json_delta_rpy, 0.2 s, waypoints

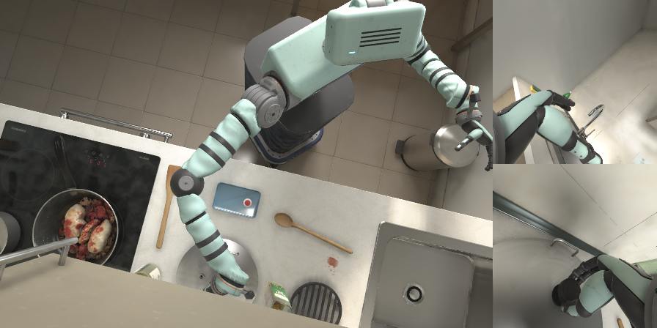R 474 -648 54, 0 0 -100, 16 -99 0, 31, tips 6 14 104, 19 57 105, 3 58 105. L 510 211 216, 43 -89 17, -89 -44 -7, 81, tips 13 10 103, 18 -89 104, 3 -89 105. Base. Camera 263 -399 1046, -8 5 -100, 51 86 0

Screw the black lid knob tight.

{"right": {"position": {"x": -0.6, "y": -0.4, "z": -3.5}, "rotation": {"roll": -0.3, "pitch": 0.3, "yaw": -1.6}, "grip": 0.20, "thumb": {"thumb_x": 15.5, "thumb_y": 24.8, "thumb_z": -5.8}, "index": {"index_x": -1.9, "index_y": -16.1, "index_z": -5.8}, "middle": {"middle_x": 0.4, "middle_y": -8.8, "middle_z": -2.9}}, "left": {"position": {"x": 0.3, "y": -0.9, "z": 0.1}, "rotation": {"roll": 0.0, "pitch": -0.1, "yaw": 0.0}}}
